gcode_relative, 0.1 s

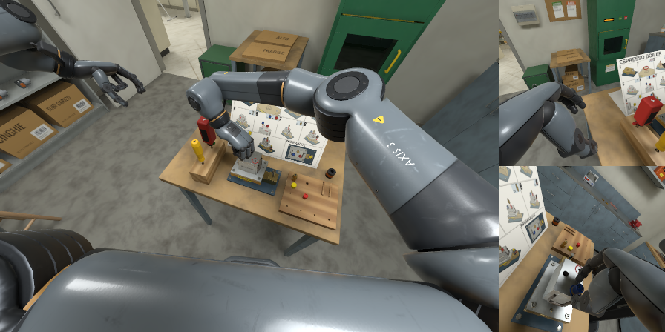R 480 68 972, 0 0 -100, -44 -90 0, 12, tips 17 27 123, 25 66 125, 6 44 75, -13 40 67. L 577 434 1113, -10 -49 -87, -98 21 0, 61, tips 17 -8 124, 27 -85 125, 6 -86 124, -13 -40 67. Base. Head 5 56. Camera 121 8 1433, 56 5 -83, 9 -100 0

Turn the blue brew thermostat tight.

T1 G91 G1 X0.3 Y-0.9 Z-0.3 A-0.2 B0.0 C11.5 S12.1
T2 G91 G1 X0.0 Y0.0 Z0.0 A0.0 B0.0 C0.0 S60.8
